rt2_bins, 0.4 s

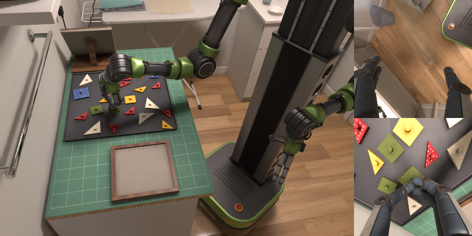R 550 -412 70, 0 0 -100, -32 95 -1, 0, tips 0 -6 144, 12 8 146, -12 5 146. L 213 240 21, 36 24 -90, -89 -20 -41, 126, tips 0 75 145, 12 -74 147, -12 -74 147. Base. Camera 895 369 870, -47 -50 -73, -76 64 5

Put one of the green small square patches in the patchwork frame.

0 128 129 128 128 128 128 255 128 128 128 128 128 128 128 128 128 128 128 128 128 128 128 0 128 128 128 128 128 128 128 128 128 128 128 128
